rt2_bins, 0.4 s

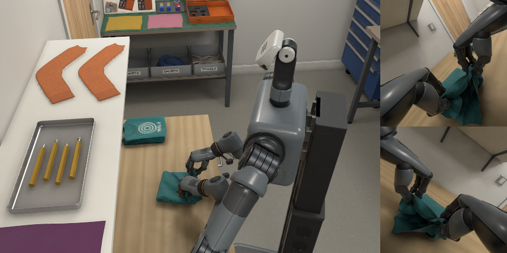R 356 -76 68, 26 19 -95, 92 25 31, 1, tips 17 38 123, 24 55 125, 6 56 126, -13 48 122. L 356 33 66, 27 -16 -95, -92 24 -31, 2, tips 17 -34 124, 24 -52 125, 6 -52 127, -13 -47 121. Base. Camera 49 1025 1273, 22 -74 -64, -96 -27 -2

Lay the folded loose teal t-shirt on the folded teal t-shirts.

0 128 128 128 128 128 128 255 128 128 128 128 128 128 128 128 128 128 128 128 139 123 116 126 142 134 255 128 128 128 128 128 128 128 128 128 128 128 128 128 128 128
